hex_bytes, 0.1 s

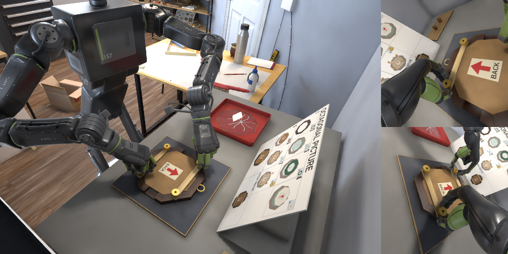R -145 576 471, -1 100 -1, 98 1 17, 28, tips 15 25 124, 24 68 125, 6 68 125, -10 41 61, -21 39 56. L 53 576 515, 0 100 1, -26 -1 96, 26, tips 15 -26 124, 24 -69 125, 6 -67 125, -10 -42 56, -22 -42 51. Base. Camera 632, 2 64 77, 100 -4 0

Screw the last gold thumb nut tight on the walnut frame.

80180080480280559EB428008008008008008008008008008008008008027FC8108097FC8028007F65BCB8C80180F8008008008008007EE8018018068277FE806813800800800
